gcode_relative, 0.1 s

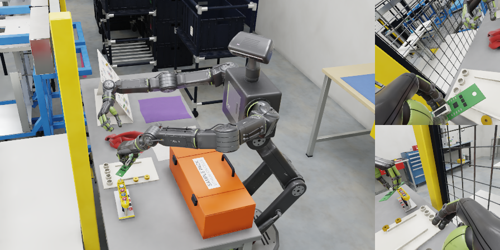R 637 -136 142, -39 64 -66, 79 60 12, 40, tips 15 19 125, 24 74 125, 7 74 125, -10 40 66, -22 39 59. L 616 159 156, 7 -10 -99, -80 58 -12, 10, tips 15 -34 124, 24 -59 126, 6 -59 125, -10 -42 56, -22 -42 52. Base. Camera 758 1541 1257, -23 -80 -55, -97 25 3

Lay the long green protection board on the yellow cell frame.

T1 G91 G1 X0.0 Y0.0 Z0.0 A0.0 B0.0 C0.0 S40.3
T2 G91 G1 X2.5 Y7.6 Z1.5 A0.2 B0.7 C2.7 S0.0
